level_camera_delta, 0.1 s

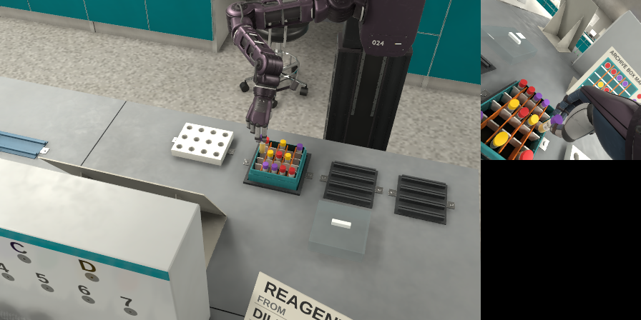R 59 1034 1099, 0 100 0, -28 0 -96, 11, tips 13 27 104, 20 50 105, 5 50 105, -8 34 51, -18 33 46. Base. Camera 1158, 0 72 70, 100 1 0

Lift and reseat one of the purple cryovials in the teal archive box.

R498496499500500500489t501510497i499494498m500496498r500500499l500500498 B500500500
